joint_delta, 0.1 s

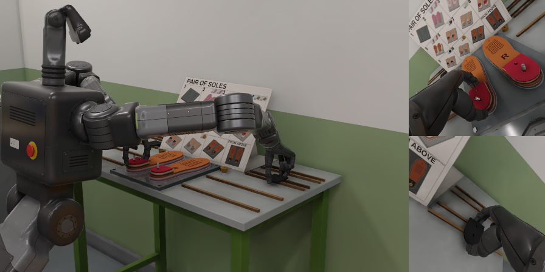R joints 111 55 -121 86 75 -40 42, 612 -352 18, -1 0 -100, 100 0 -1, 60, tips 15 9 125, 24 84 125, 6 84 126, -10 40 66, -21 39 60. L joints 106 27 -105 139 52 -92 113, 361 59 48, 1 2 -100, -100 2 -1, 62, tips 15 -7 125, 24 -84 126, 6 -83 125, -10 -43 56, -22 -42 51. Torso joints 217. Base. Camera -690 -1274 582, 70 67 -26, 69 -72 -1

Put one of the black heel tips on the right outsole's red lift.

R500500500500500500500484t500509500i500496500m500497499r500500498l501500498 L500499500500499500500504t500501500i500497500m500497500r500500500l500500500 B500500500
